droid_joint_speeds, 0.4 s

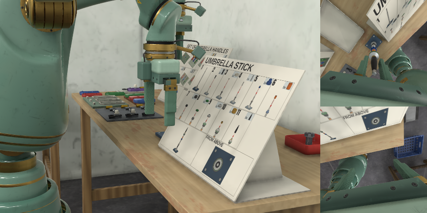R joints 12 130 -32 140 112 -49 46, 291 -407 161, 0 0 -100, 0 -100 0, 110. L joints 119 1 -98 82 -104 102 -18, 473 -60 258, 0 -1 -100, -91 -42 0, 30. Torso joints 254. Base. Camera -28 -1226 353, 36 91 -19, 93 -36 1

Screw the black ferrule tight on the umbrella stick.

[0.00, 0.00, 0.00, 0.00, 0.00, 0.00, 0.00, 0.00, -0.11, 0.01, 0.14, -0.01, -0.20, 0.17, 1.97, 0.73, -0.001, 0.000, 0.000, 0.000]
